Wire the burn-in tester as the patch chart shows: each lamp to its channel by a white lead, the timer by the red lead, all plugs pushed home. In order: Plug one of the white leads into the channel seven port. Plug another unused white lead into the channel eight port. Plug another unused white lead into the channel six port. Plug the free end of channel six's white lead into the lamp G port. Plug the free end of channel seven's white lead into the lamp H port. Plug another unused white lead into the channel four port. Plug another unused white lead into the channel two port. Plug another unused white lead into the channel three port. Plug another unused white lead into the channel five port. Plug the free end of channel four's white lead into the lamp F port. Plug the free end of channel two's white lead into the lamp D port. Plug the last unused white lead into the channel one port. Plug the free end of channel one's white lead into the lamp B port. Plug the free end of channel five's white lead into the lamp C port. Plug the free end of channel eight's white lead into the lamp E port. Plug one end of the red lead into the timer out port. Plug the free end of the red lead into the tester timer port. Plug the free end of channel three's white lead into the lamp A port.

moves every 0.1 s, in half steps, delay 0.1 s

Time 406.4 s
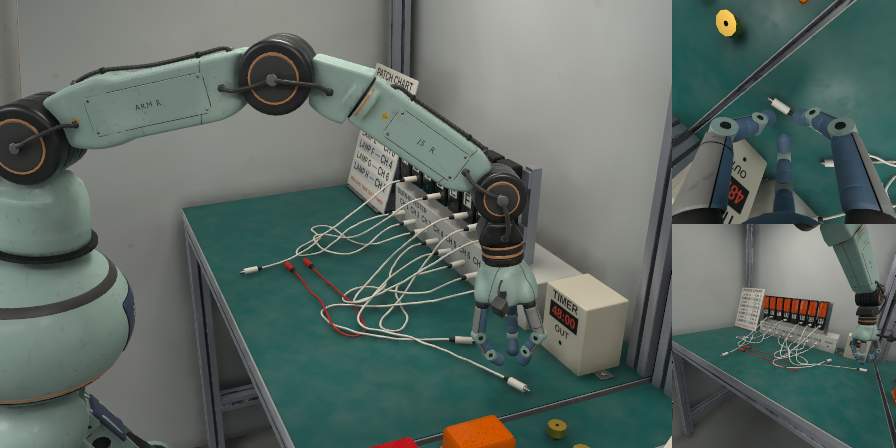C523 R562663486512598487434518573023t500481647i517510647m483510646e479559505

R509536494
R504522498
hold
hold
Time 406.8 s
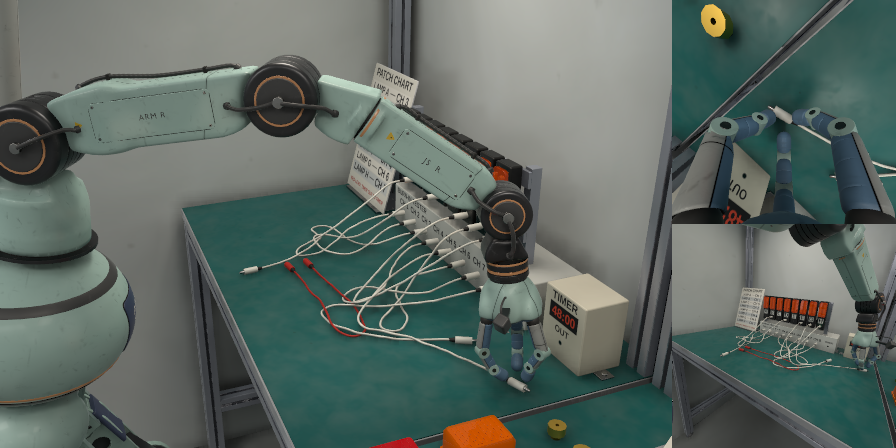C523 R564669485511598487436517575023t500481647i517510647m483510646e481565505

hold
R498508499
R497514498
R497516498
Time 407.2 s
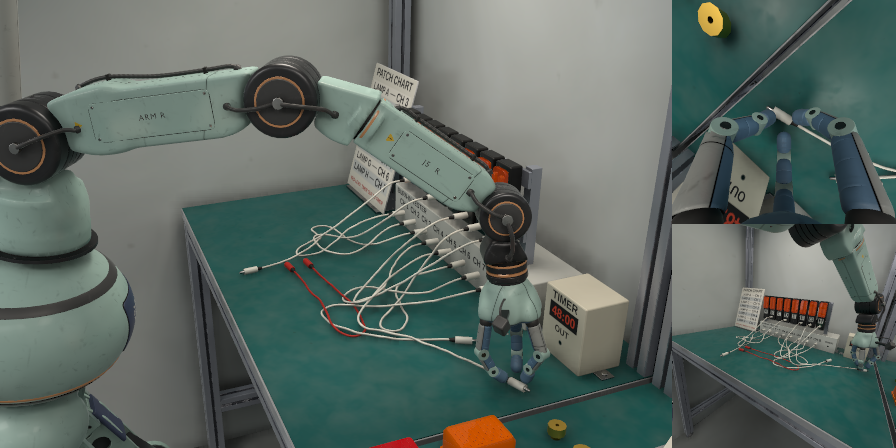C523 R563670485511598487436517575023t500481647i517510647m483510646e481565504

R500512500
R504508498
R505508496t500499500
R504510493t500498501
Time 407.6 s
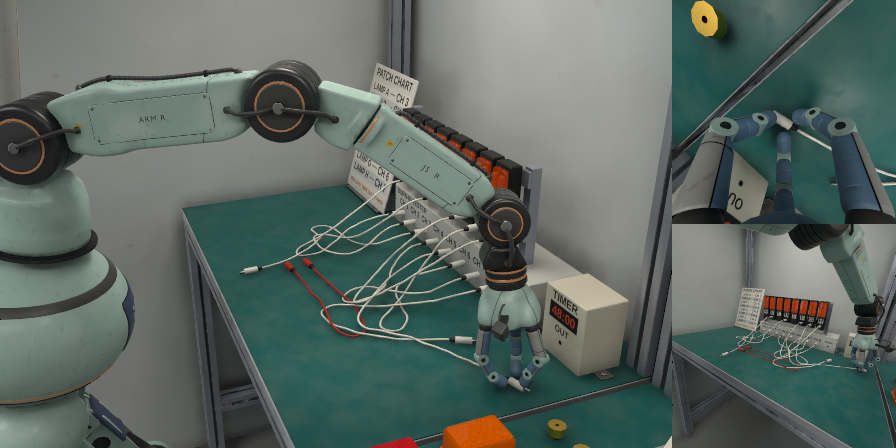C523 R564671485512598487436518575022t500482646i517510647m483510646e481566504

R504510493t500497501
Rt500496502
R500508500
Rt500496502
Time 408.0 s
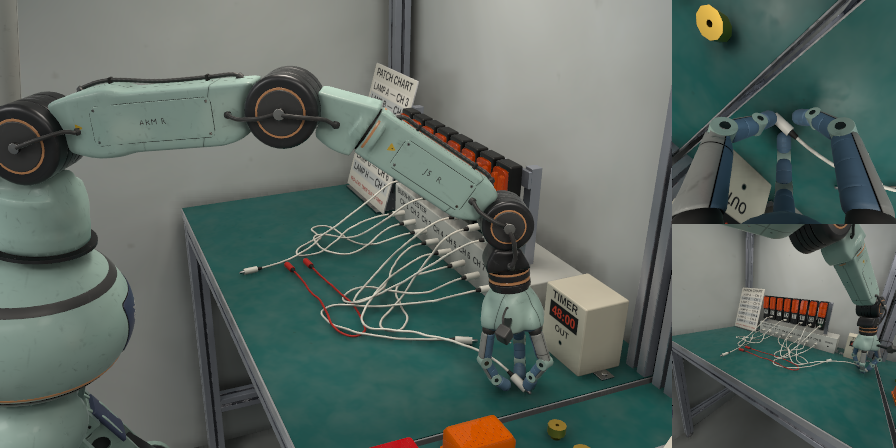C523 R564672484512598486436518575023t500482646i517510647m483510646e481568504

Rt500497501i496498500m504498500
Rt500498501
Ri495498500m504498500
Ri495498500m504498500
Ri495498500m504498500
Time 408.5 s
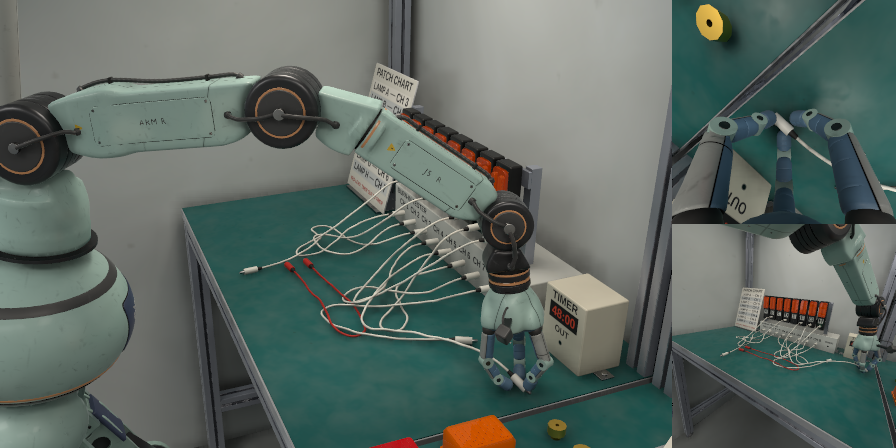C523 R564672484512598486436518575017t500481646i513508647m486508647e481568504

Ri495497500m504497500
Rt500502500i494496497m506496497
Rt500504499i493496496m507496496
hold
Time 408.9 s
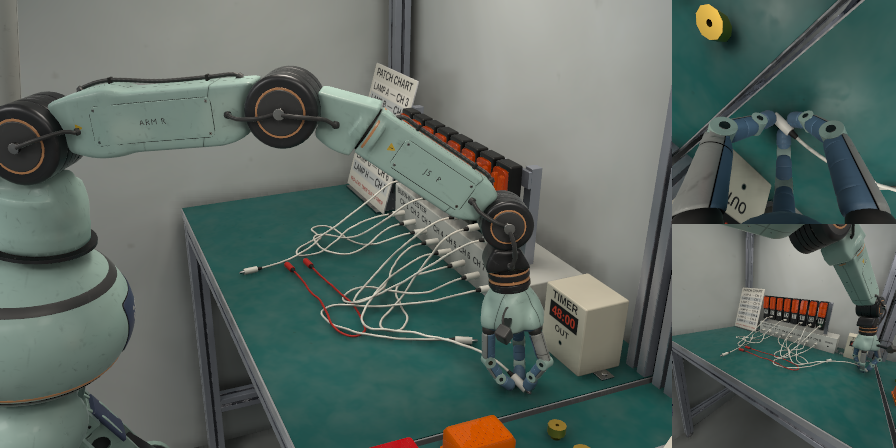C523 R564672484512598486436518575014t500481646i511506648m488507647e481568504

hold
R495484504
R489454510499500502500
R478422528493496503500i493497496m507497496
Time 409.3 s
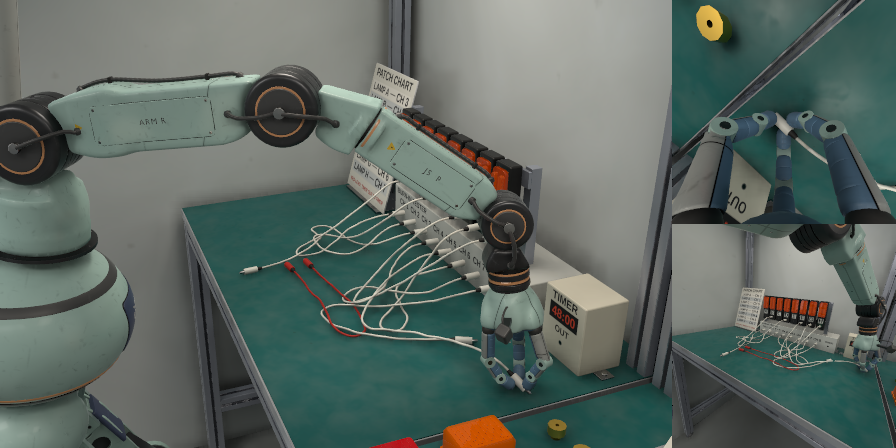C523 R564669484512598486436518575012t500483645i511505647m488506646e480563504

R465402552487492506500t500503498i492497495m509497495
R456406574477488507500t500504498i491496495m510496495
R452422592468482506500t500505498i490496494m510496495
R449438605463478503500i488496494m511496495
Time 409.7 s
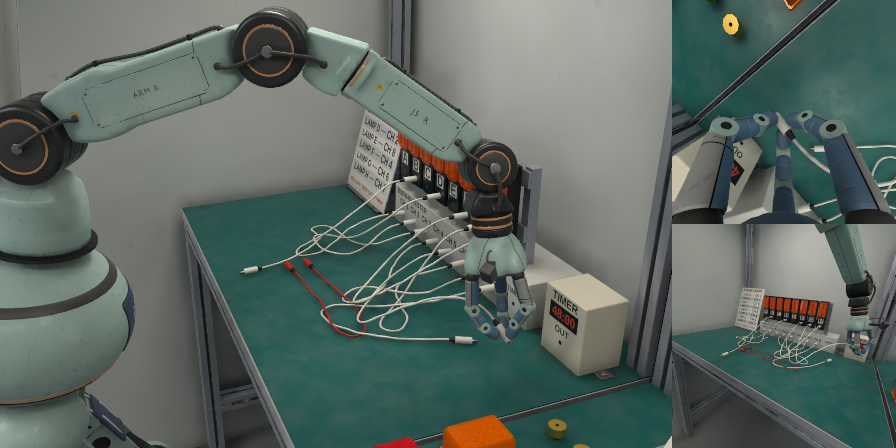C523 R556650496510596475431525567011t500484645i510505646m489505646e474541517

R448448609461474499500t500506497i487495493m512495493
R446458613461468494500t500507497i486495493m513495493
R447466615463464491500i486494492m514494492
R448474616467460489500t500507497i484494491m516494491
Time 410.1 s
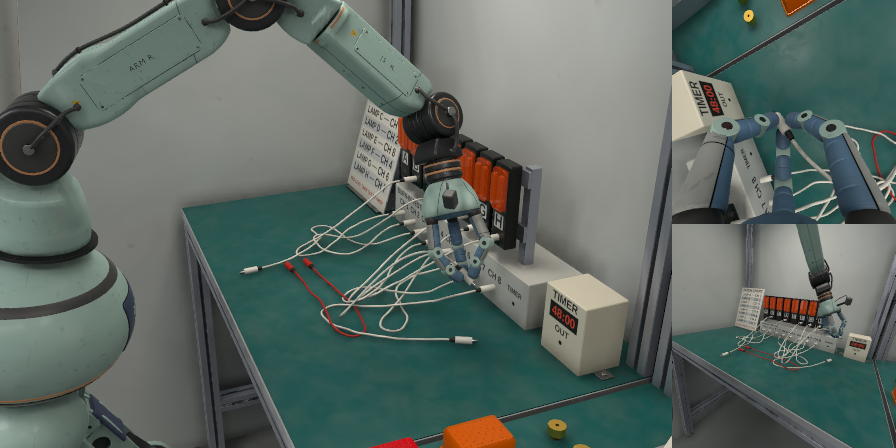C523 R545639519522585452420543541009t500486644i510504646m489505645e464529536

R451480616472458485500i483494490
R453486617477454481500t500508496i482493489m518493490
R456490616482452479500t500509496m519492489
R457492617489450479500t500509495i480492487m520492488
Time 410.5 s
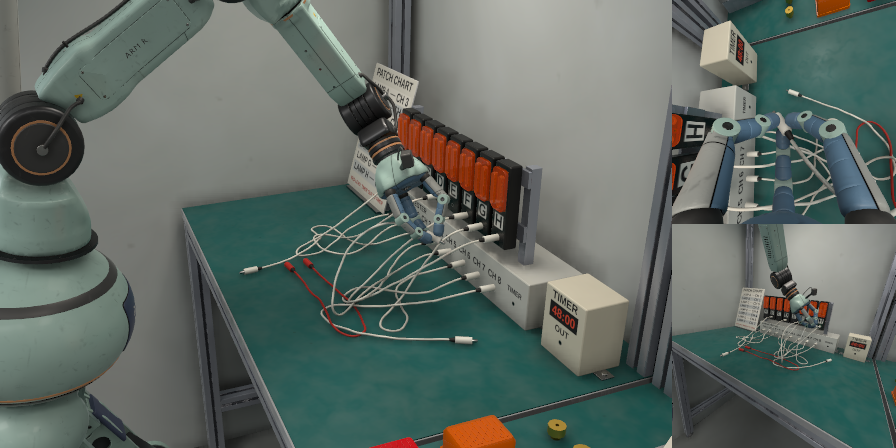C523 R535635544549571448419559504008t500486644i510504646m489505645e454523550

R461496615495450478500t500510495m521492487
R466500618502450478500t500511494i478491485m522491486
R471504619508450479500i477491485m522490485
R477510620513450482500t500512494i476490484m523490485
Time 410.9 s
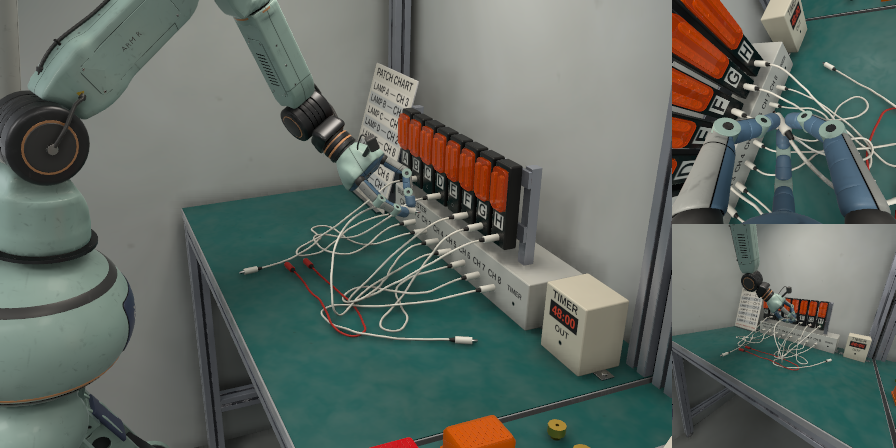C523 R527634570574560470434571475008t500487644i509504645m489505645e447521559

R486514621520450484500t500512493i476490483m524490483
R501520616526454485500t500513493i475490482m525489482
R517528609528460489500t500514492i474489481m526489481
R535530591527468491500i473489480m527488481
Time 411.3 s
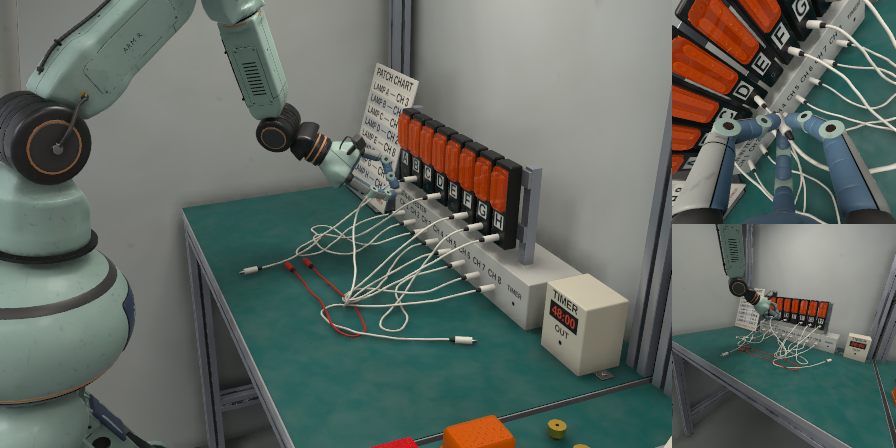C523 R525636593585553502451580467007t500487644i509504645m490505645e446524563

R545528561521480492500t500515492i472489479m528488480
R538520531512490496500t500515491i471488478m528487479
R524510510507496497500t500516491i470488477m529487478
R513502501t500516490i470487476m530486477
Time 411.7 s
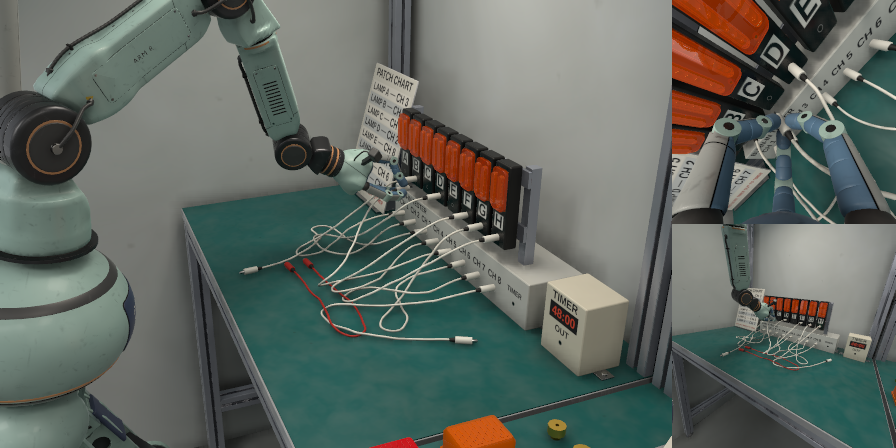C523 R532642609585547523459587472007t500487643i509505645m490505645e452534566

hold
hold
hold
Ri469487475m531487476
R503500499499502502500
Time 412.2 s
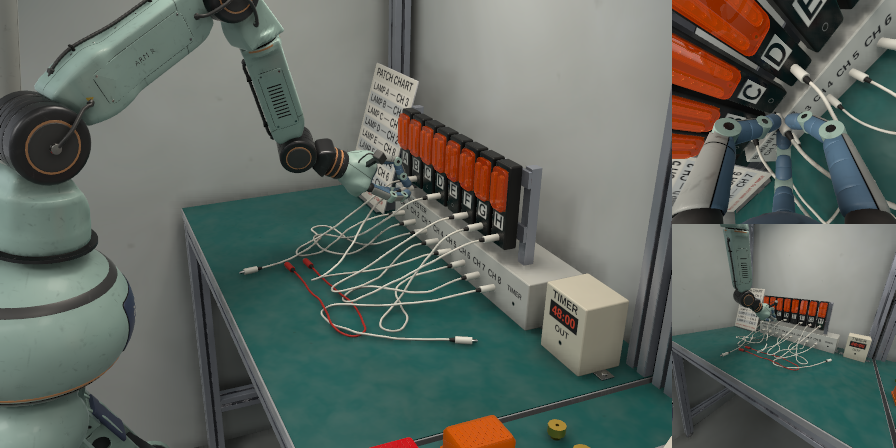C523 R533642609585546524460588473007t500488643i509505645m490505645e453534566

R509502501497504505500
R515502502497506508500
R520500503496508510500
R518498504495508511500
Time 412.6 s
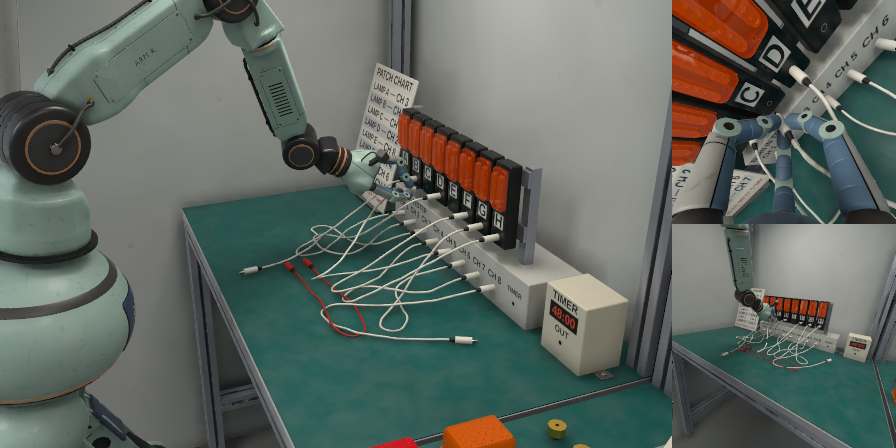C523 R535643609584550520456585473007t500488643i509505645m490506645e453535566

R513498506
R508498505
Rt500515491m531486475
hold
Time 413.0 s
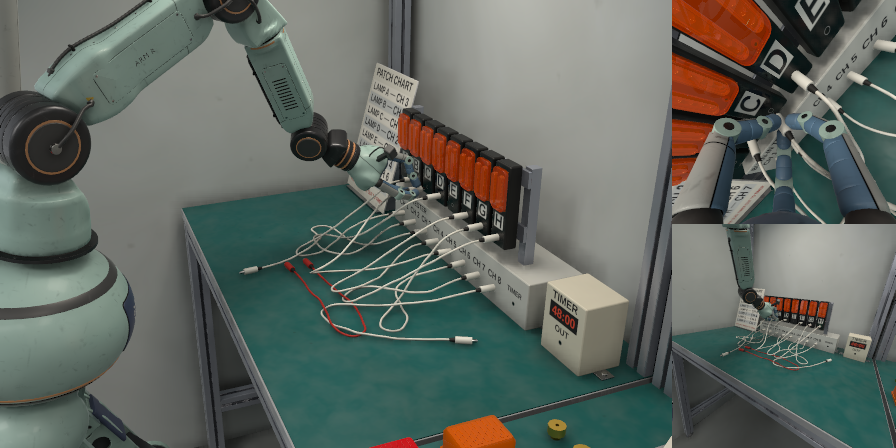C523 R538643610583554517452583473007t500488643i509505645m490506645e453535566

hold
R504500500t500515492i468488474
R506500501
R508500503
R508500503
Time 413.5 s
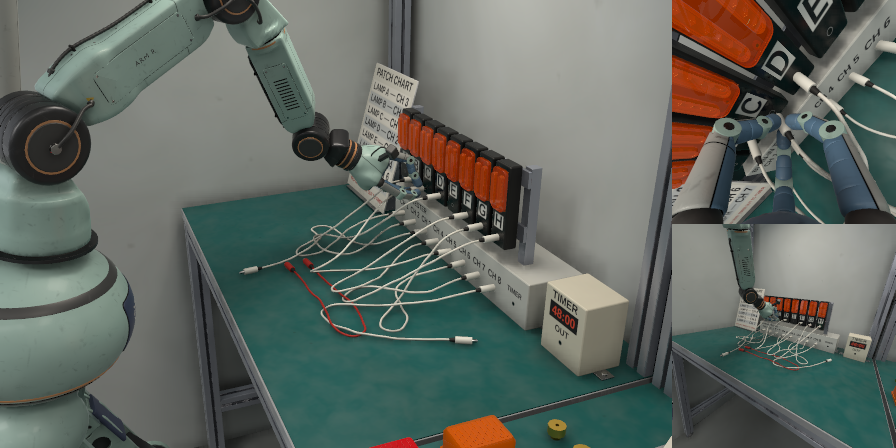C523 R539643610583554517452583473007t500488643i509505645m490506645e453535566

R508500503
R512500503501500498500
R518502504t500514492m531487476
R520502506
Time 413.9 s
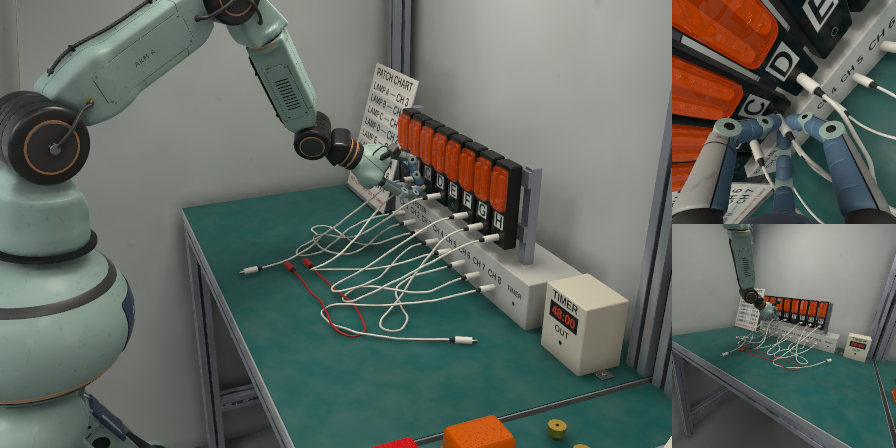C523 R540642611583553517452583473007t500488643i508506645m490506645e453536566

R520502506i469487475
R522502507
hold
Rt500515491i473481476m528482477
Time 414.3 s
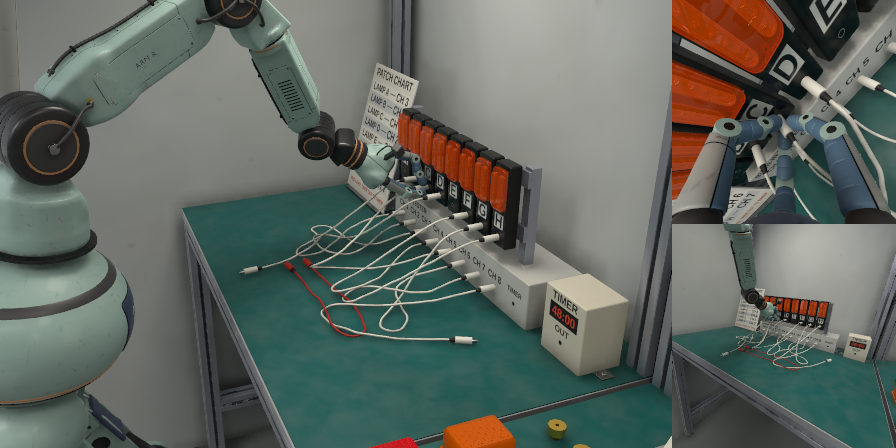C523 R542642612583553517452584473007t500489642i508508645m490508645e454537566

hold
hold
R507504500
R499504497i471484476
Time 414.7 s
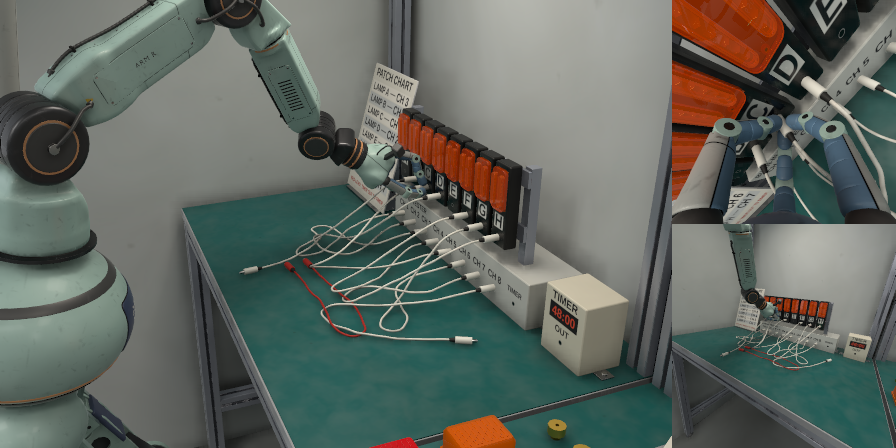C523 R541642611583553517452584473006t500489642i509506645m490507645e454537566

R497502498
R495502497
R495502497
Rt500518489i472486477m529486477
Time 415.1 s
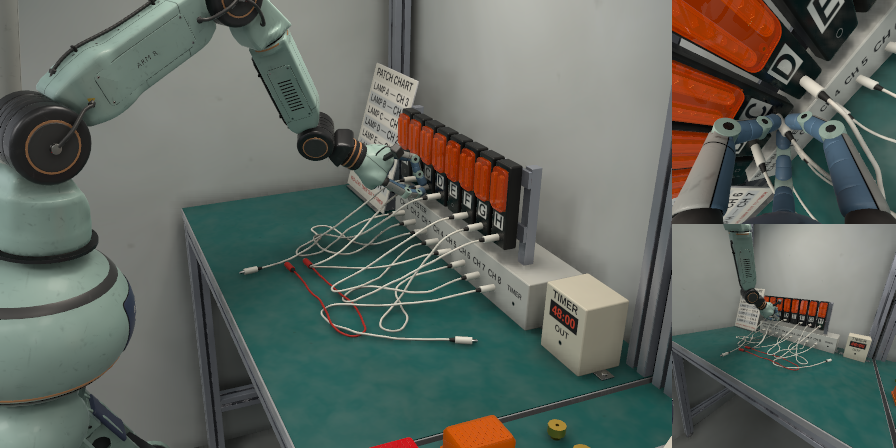C523 R541642611583553517453584473007t500487643i509504645m489505645e454536566

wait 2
Rt500509495i484493490m516492490
Rt500499500i499500500m500499500
Rt500498500i502501500m498501500
Rt500497500i503502500m497502500
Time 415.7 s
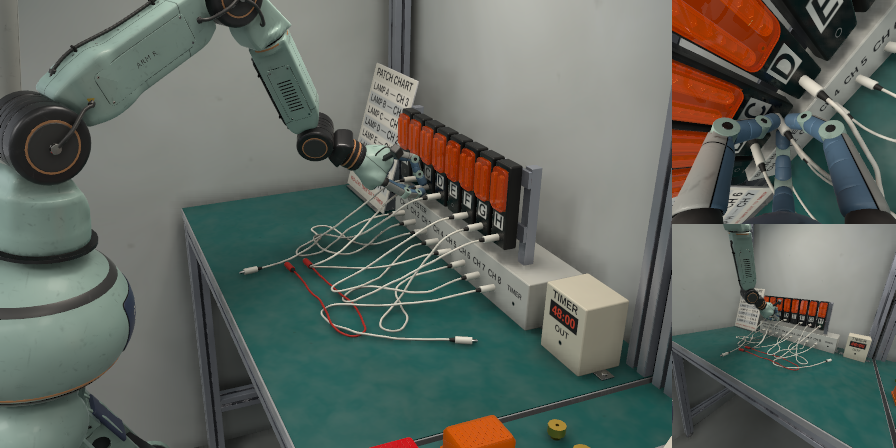C523 R541643611583553517452584473010t500485644i510505646m488505646e454536566

hold
Rt500499500
Ri501501500m499501500
hold
R489496495499500502500
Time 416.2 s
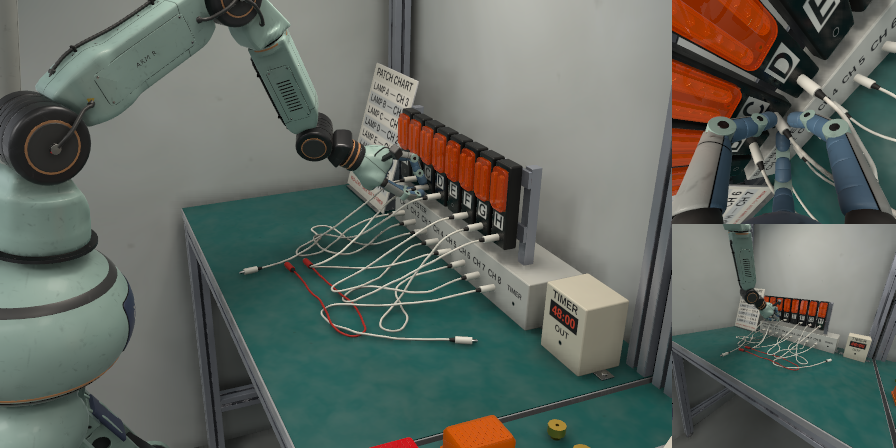C523 R540643611583553517452584473015t500483644i512506646m486507645e454536566

R466488486497498505500
R448472465490502508500t500499500i505503500m497502500
R440454437483510513500t500499502m497503501
R451446413478520517500t500497502i505503501m497503501
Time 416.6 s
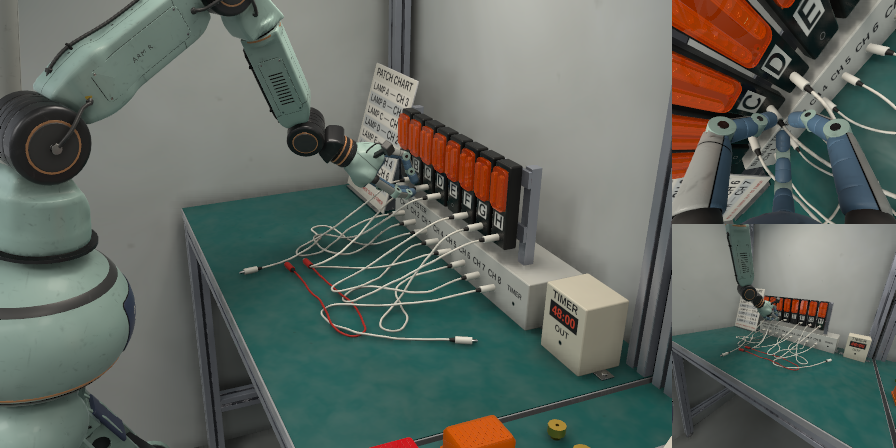C523 R532638605581557514449580469019t500482644i514508645m484508646e448525562

R474452399475530522500t500497502i503502501
R496466394478536528500t500499501i498500500m502500500
R511474389485538535500t500504499i493496497m507496497
R517480383496538537500t500502500i497498499m503498499
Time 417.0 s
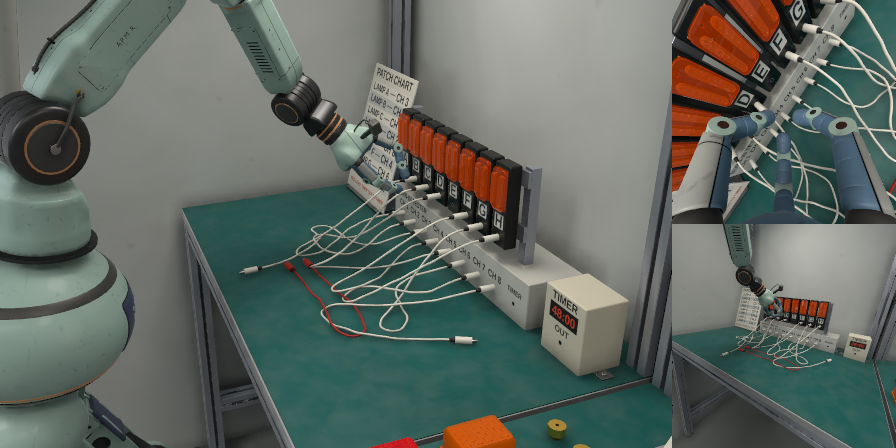C523 R528629583570570487430565471024t500480646i517510646m483510646e444515553

R523484380506536539500t500499501i502501501m499501501
R530490377514534537500m496502502
R535498373524532534500
R536506371530530528500
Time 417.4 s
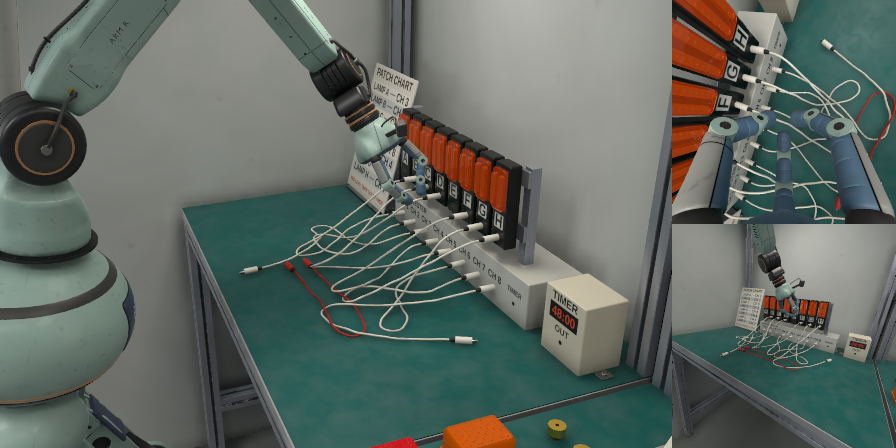C523 R533627557544587478410544495023t500480647i516509646m484509646e448513540

R537516372536528522500
R536532379533526516500
R537554384524522510500
R531580409515516510500
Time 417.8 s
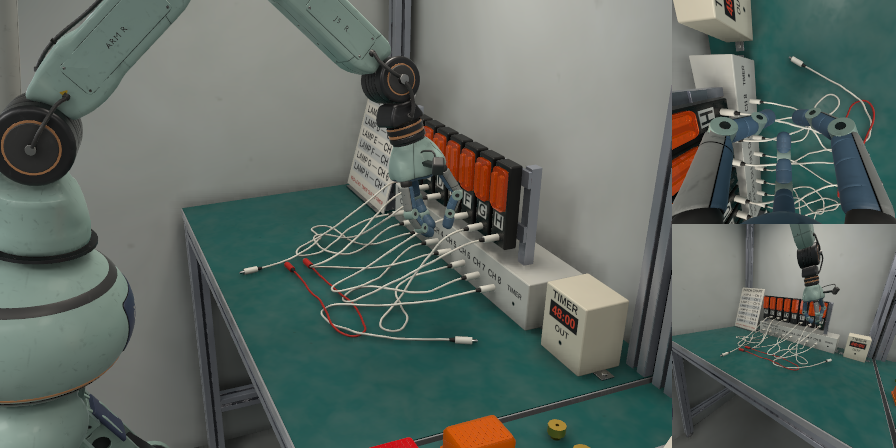C523 R541632529527596492407528523024t500480647i517510646m483510647e458518524

R522606438505512510500
R513614464500508512500
R507600485499502509500
R500572496499500506500
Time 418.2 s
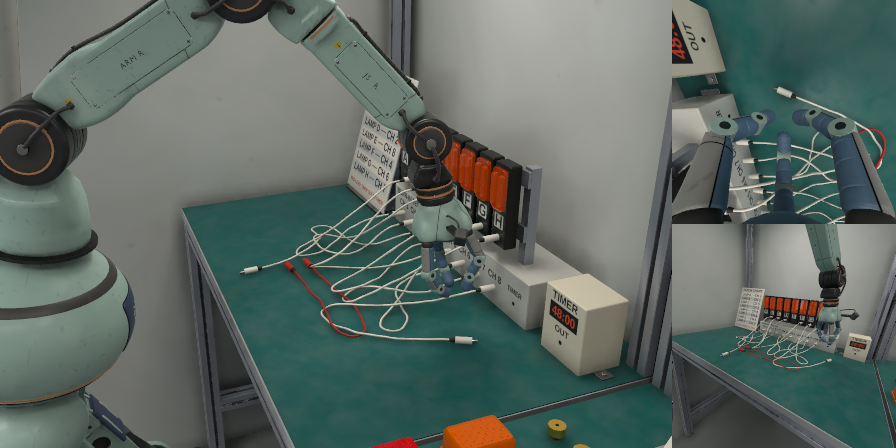C523 R545654517518598495407519531024t500480647i517510646m483510647e470535520

R500540500
R499518502
hold
hold
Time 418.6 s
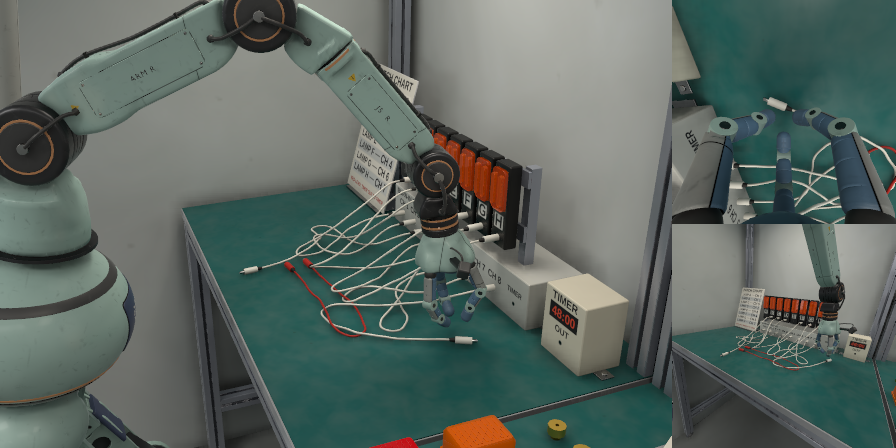C523 R545663517516599494406517531024t500480647i517510646m483510647e472539520

hold
R512516496500486500500
R522530490500474500500
R517530492500480500500
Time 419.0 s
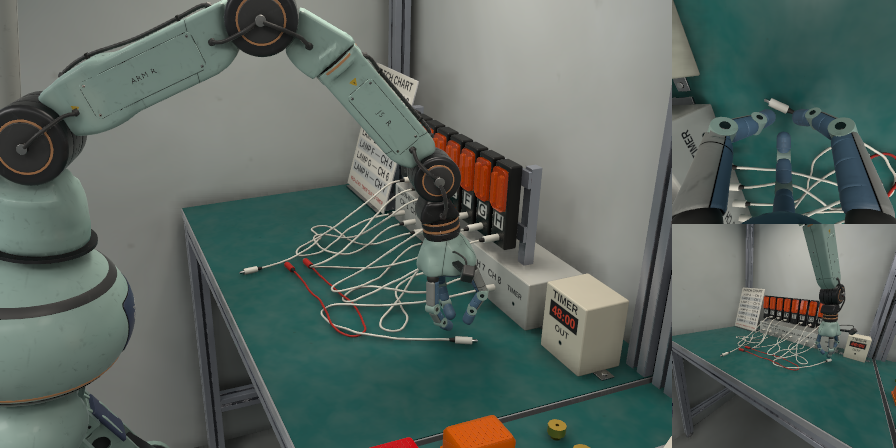C523 R547666516516599496404517522024t500480647i517510646m483510647e474542519

R507520497
hold
hold
hold
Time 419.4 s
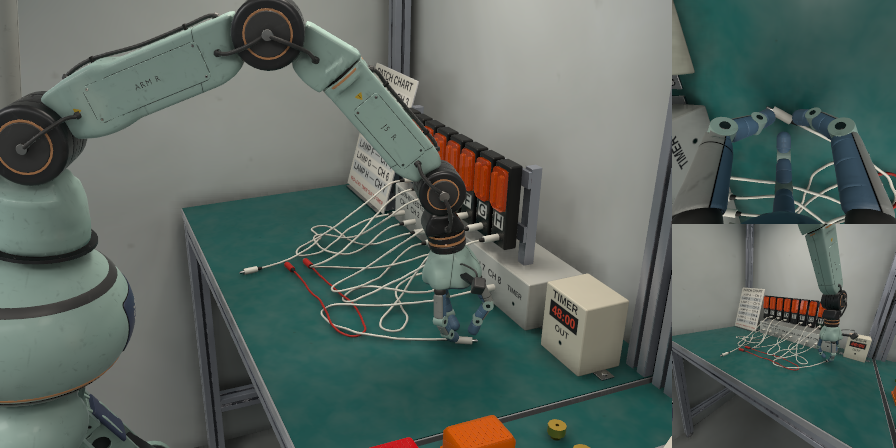C523 R548668516517599496403517519024t500480647i517510646m483510647e475544518

hold
R502508501
R502514501
R502516501503500499500
R500514500
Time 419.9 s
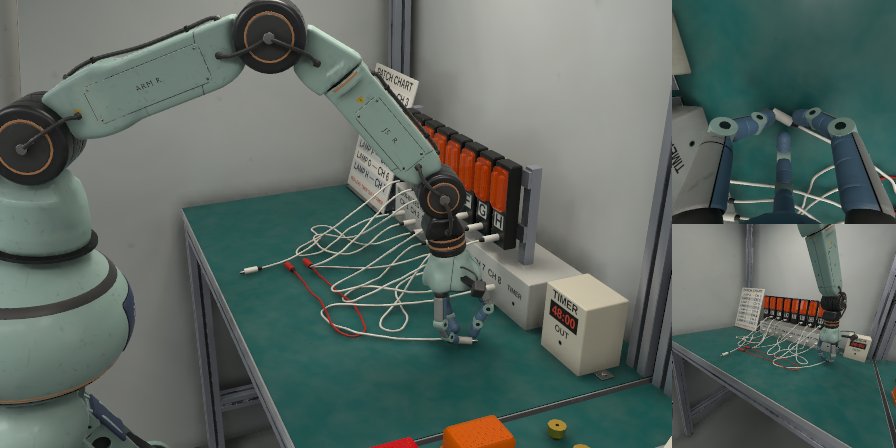C523 R548671516517599497403517519024t500480647i517510646m483510647e476546518

R503508499
R506508499
R507508500
R506510499499500502500
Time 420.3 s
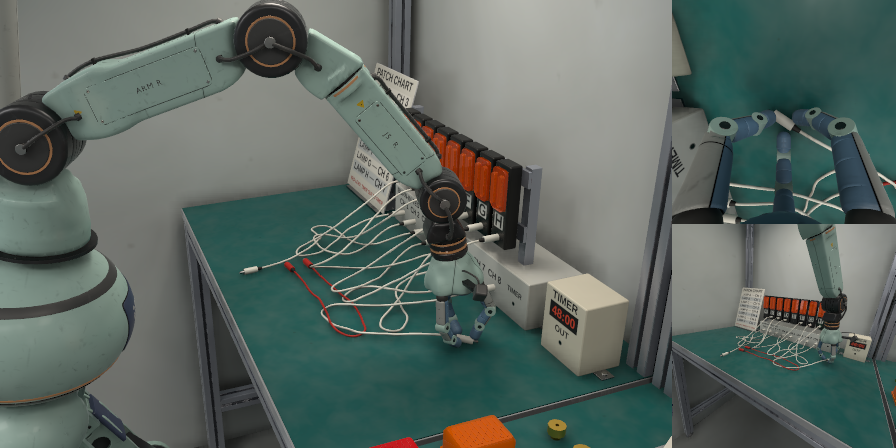C523 R549671516518598497403518519023t500480646i517510646m483510647e476547518

hold
hold
hold
Ri496498500m505498500
hold
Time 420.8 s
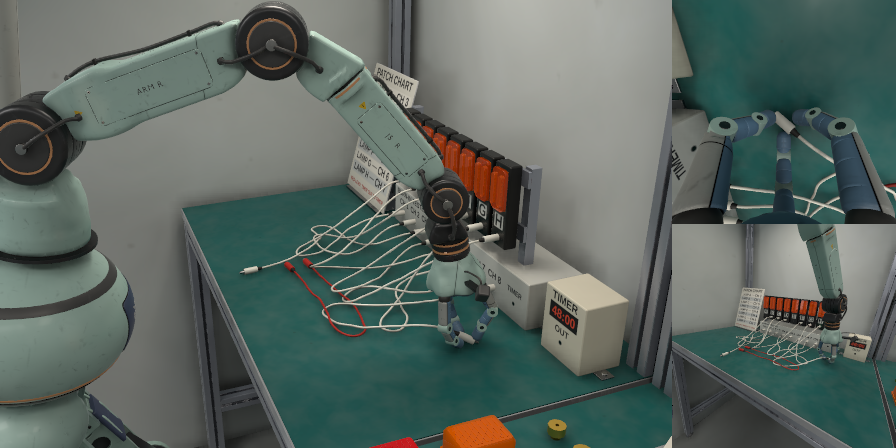C523 R550672516518598497403518519023t500481646i517510647m483509647e477548518

Ri496498500m505498500
Ri496497500m505497500
Ri498499500m505497500
Ri500500499m505497500
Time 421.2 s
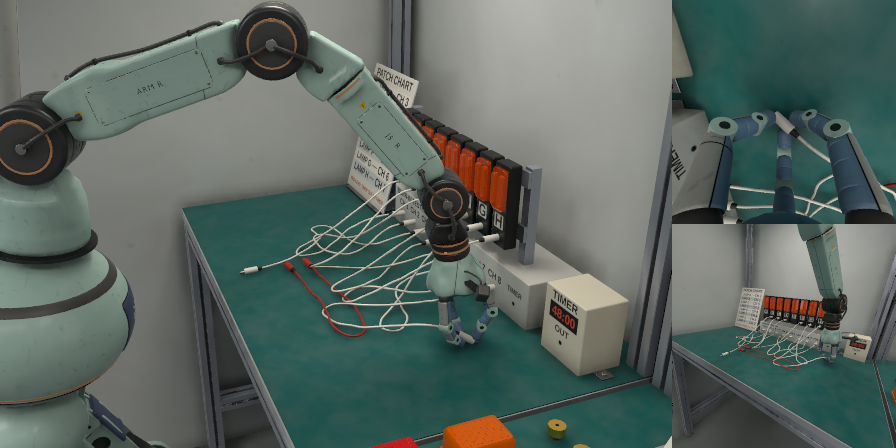C523 R550672516518598497403518519016t500481646i514508647m489507647e477548518

Rt500500501i497499499m502499499
Rt500505498i491495495m507496495
hold
hold
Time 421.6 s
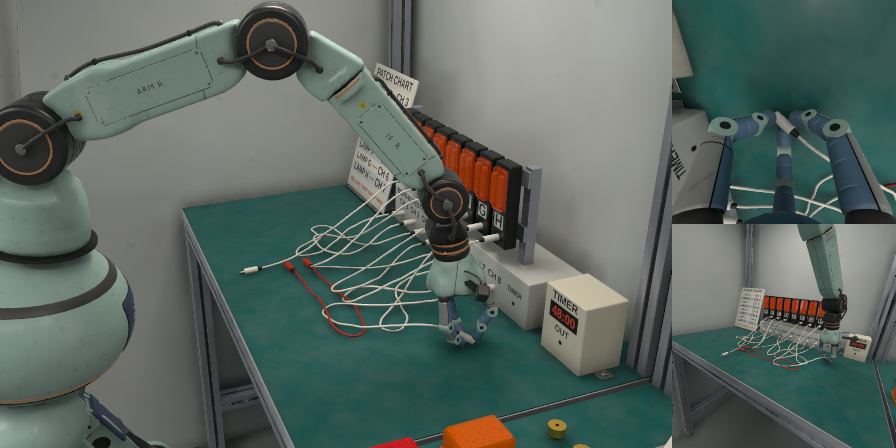C523 R550672516518598497403518519014t500482645i513507646m490506646e477548518

Ri491495496m507496496
Rt500505498i490494495m509495495
Rt500506498i489494495m510495495
R498494499500500500500t500507497i489493494m511494494
R496470500t500508497i488493493m512494493
